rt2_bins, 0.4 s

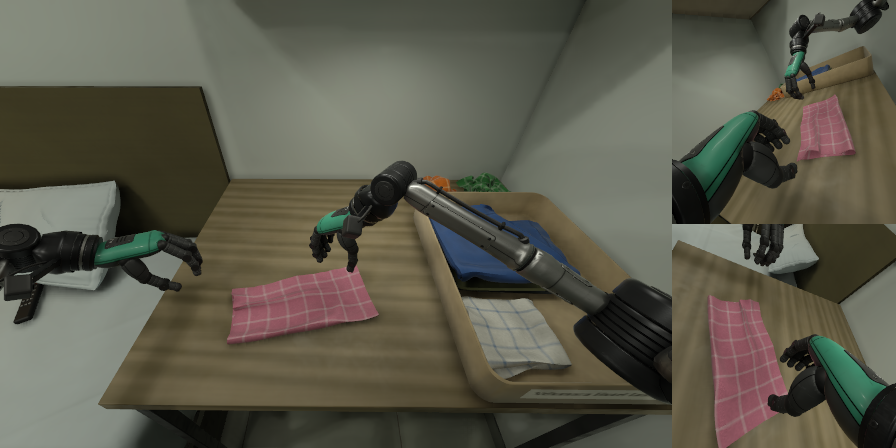R 517 1 873, -10 -4 -99, 51 86 -8, 54, tips 14 12 125, 21 81 126, 4 82 126, -12 82 122, -28 85 110. L 470 291 879, 1 -48 -87, -52 74 -42, 31, tips 15 -24 124, 21 -70 125, 4 -70 125, -13 -70 122, -28 -72 109. Base. Head 0 32. Camera 154 0 1284, 76 0 -65, 0 -100 0

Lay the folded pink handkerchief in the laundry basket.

0 119 145 125 132 118 174 96 128 127 128 128 130 128 128 130 128 128 129 128 128 130 128 128 128 128 128 128 128 172 128 128 128 128 128 128 128 128 128 128 128 128 128 128 128 128 128 128 128 128
